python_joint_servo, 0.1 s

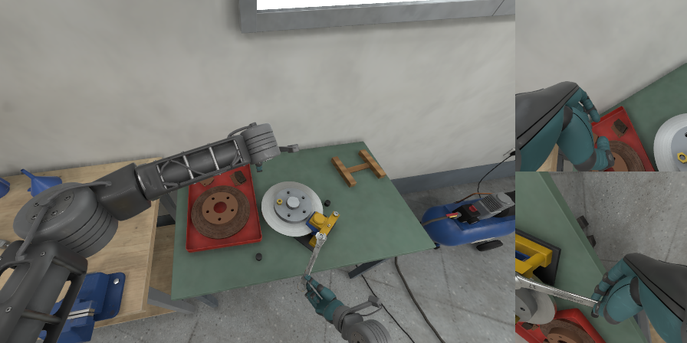R joints -31 20 -10 119 38 -42 143, 385 -148 106, 74 66 -11, -8 -7 -99, 0, tips 14 41 123, 24 54 125, 6 55 124, -10 43 56. L joints 83 17 -86 79 45 -83 81, 663 38 349, 3 0 -100, -95 -30 -3, 14, tips 17 -26 107, 17 -68 108, 6 -43 74, -10 -41 66. Torso joints 523. Base. Camera 234 5 860, 61 4 -79, 7 -100 0
right.servo_j([-0.545, 0.357, -0.169, 2.069, 0.662, -0.738, 2.503])
right.gripper.move(0.000)
right.move_thumb(0.014, 0.041, 0.123)
right.move_index(0.024, 0.054, 0.125)
right.move_middle(0.006, 0.055, 0.124)
right.move_ring(-0.010, 0.043, 0.056)
left.servo_j([1.448, 0.302, -1.497, 1.376, 0.782, -1.450, 1.407])
left.gripper.move(0.014)
left.move_thumb(0.017, -0.026, 0.107)
left.move_index(0.017, -0.068, 0.108)
left.move_middle(0.006, -0.043, 0.074)
left.move_ring(-0.010, -0.041, 0.066)
torso.move(0.523)
base.move(0.000, 0.000, 0.000)

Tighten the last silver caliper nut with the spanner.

right.servo_j([-0.543, 0.406, -0.162, 2.065, 0.731, -0.735, 2.467])
right.move_thumb(0.020, 0.080, 0.099)
right.move_index(0.017, 0.027, 0.109)
right.move_middle(0.005, 0.034, 0.112)
left.gripper.move(0.015)
left.move_thumb(0.017, -0.026, 0.106)
left.move_middle(0.007, -0.043, 0.074)
